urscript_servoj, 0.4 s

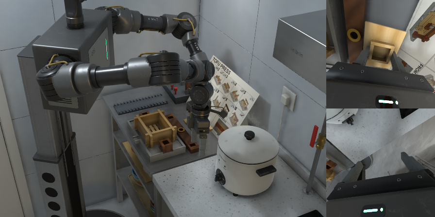R joints 107 5 -122 90 -74 15 150, 542 -143 294, 1 -24 -97, 36 -91 22, 110. L joints 78 37 -120 90 -52 -10 -92, 488 318 65, 1 0 -100, 81 59 0, 57. Torso joints 921. Base. Camera 672 -1393 1316, -17 81 -56, 98 21 0
servoj([1.8682, 0.0885, -2.1275, 1.5751, -1.2844, 0.2545, 2.6185]) # right
rq_move(0) # right
servoj([1.3567, 0.6519, -2.0914, 1.5696, -0.9122, -0.1715, -1.6034]) # left
rq_move(124) # left
set_torso([0.921])
set_base([0.000, 0.000, 0.0000])

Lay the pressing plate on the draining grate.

servoj([1.8677, 0.0891, -2.1279, 1.5746, -1.2837, 0.2538, 2.6176]) # right
servoj([1.4698, 0.7133, -2.0470, 1.9807, -1.0898, -0.2799, -1.2917]) # left
rq_move(150) # left
set_base([0.000, 0.000, -0.0002])
